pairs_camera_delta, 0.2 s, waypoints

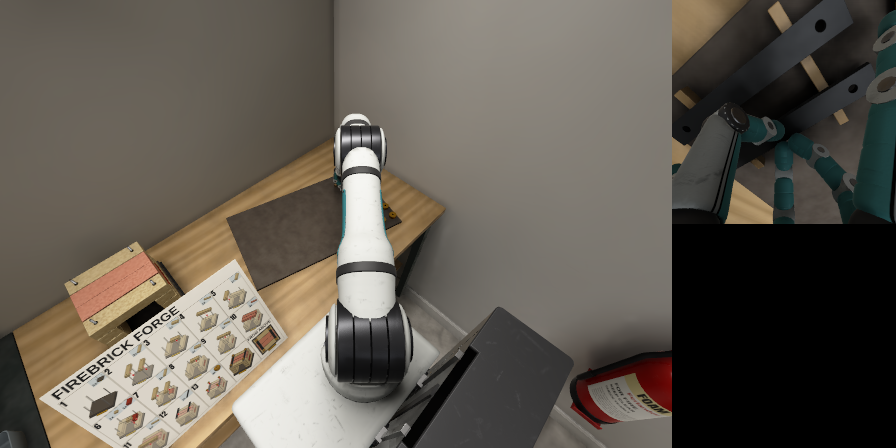R 47 -142 1190, 0 61 79, -87 39 -30, 9, tips 0 -13 140, 107 -34 135, 8 10 141, -7 10 141, -107 -35 134. Base. Camera 900, 0 -61 -80

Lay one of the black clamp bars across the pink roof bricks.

position x=+0 y=+2 z=+3 grip=+25 thumb thumb_x=+0 thumb_y=-12 thumb_z=+6 index index_x=+6 index_y=-3 index_z=-6 middle middle_x=+7 middle_y=+11 middle_z=+5 ring ring_x=-8 ring_y=+11 ring_z=+5 little little_x=-6 little_y=-2 little_z=-5 | base forward=+0 left=+1 turn_left=+0.0
